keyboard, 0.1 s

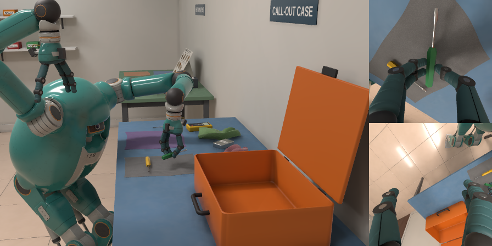R -386 238 1193, 0 100 0, 38 0 92, 126, tips 0 -75 146, 12 74 147, -12 74 147. L -58 564 1558, -8 100 2, 77 8 -64, 14, tips 0 16 145, 12 -14 147, -12 -15 147. Base. Camera 1419, 0 27 96, 100 1 0

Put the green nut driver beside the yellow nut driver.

L> a4 q4 j1 x13
